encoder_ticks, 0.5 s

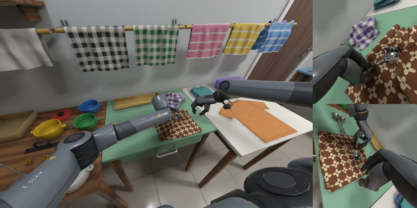R joints 39 111 -54 113 132 -36 -43, 495 -404 866, 3 4 -100, 76 65 5, 20, tips 16 29 123, 25 65 125, 6 65 124, -13 40 67. L joints 71 3 -74 68 36 -62 59, 597 -223 797, 1 1 -100, -90 45 -1, 14, tips 17 -31 124, 25 -62 125, 6 -62 124, -13 -40 67. Torso joints 554. Base. Head -17 40. Camera 131 -26 1319, 73 -23 -64, -30 -95 0
2494,3312,1430,3339,3550,1636,1562,20,16,29,123,25,65,125,6,65,124,-13,40,67,2854,2088,1207,2819,2463,1337,2723,14,17,-31,124,25,-62,125,6,-62,124,-13,-40,67,554,0,0,2048,1851,2503

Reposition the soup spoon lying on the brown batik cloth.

2494,3312,1430,3339,3550,1636,1562,20,17,29,123,25,65,125,6,65,124,-13,40,67,2854,2085,1207,2814,2464,1339,2723,4,17,-36,124,24,-56,125,6,-57,124,-13,-40,67,554,0,0,2048,1851,2504
